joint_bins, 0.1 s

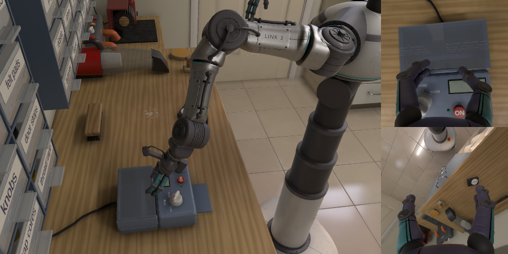R joints 150 -4 55 87 -24 -73 -31, 274 34 323, 0 0 -100, 0 100 0, 83, tips 0 -50 96, 8 49 97, -8 49 97. L joints 108 34 -49 92 119 -38 -24, 238 547 73, 37 37 -86, 60 -80 -9, 42, tips 0 27 96, 8 -26 97, -8 -26 97. Torso joints 407. Camera -146 927 697, 45 -62 -64, -80 -60 2

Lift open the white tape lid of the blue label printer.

128 128 128 128 128 128 128 255 128 128 128 128 128 128 128 128 128 128 128 128 128 128 128 128 115 128 130 128 128 126 128 128 126 128 128
